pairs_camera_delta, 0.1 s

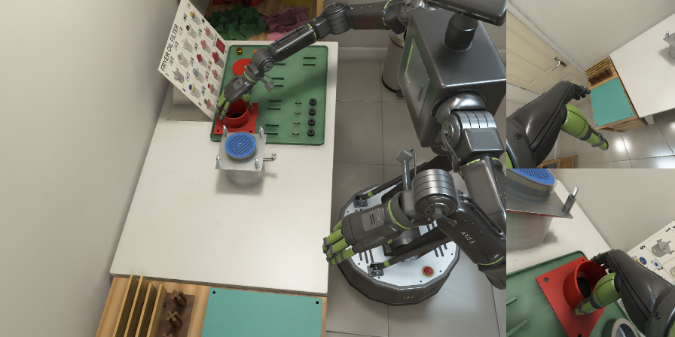R -62 -209 1705, -4 62 79, -92 29 -27, 96, tips 15 -7 124, 21 105 124, 4 103 126, -12 100 122, -27 95 107. L 211 150 935, 10 56 82, 99 -10 -5, 96, tips 15 12 123, 21 -106 124, 4 -106 125, -13 -107 122, -28 -104 102. Base. Camera 2087, -9 -57 -82

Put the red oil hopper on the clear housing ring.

R: position x=-2 y=-10 z=-15 grip=-14 thumb thumb_x=+0 thumb_y=+26 thumb_z=+3 index index_x=-2 index_y=-17 index_z=+4 middle middle_x=+1 middle_y=-12 middle_z=+0 ring ring_x=+2 ring_y=-5 ring_z=+1 little little_x=-1 little_y=+3 little_z=-2 | L: position x=+0 y=+0 z=+0 | base forward=+0 left=+0 turn_left=+0.0
